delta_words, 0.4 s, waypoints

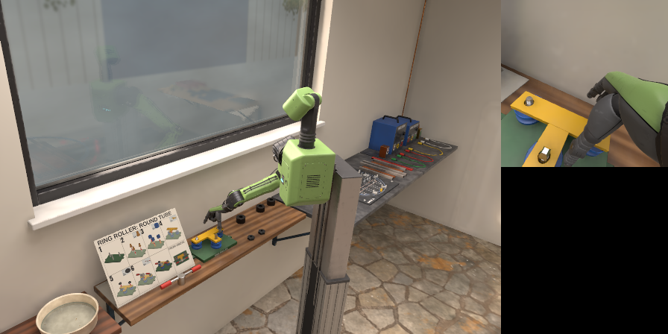R -150 1137 1813, -19 96 -19, -76 -2 65, 72, tips 15 -12 123, 15 106 124, 7 43 74, -10 40 66. Base. Camera 1243, 2 40 92, 100 -5 0

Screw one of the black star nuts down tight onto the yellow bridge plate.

R right 16 up 8 near 8 tipaway 3 ccw 5 tipright 2 close 21t500515502i500488501m500500500r500500500 B500500500
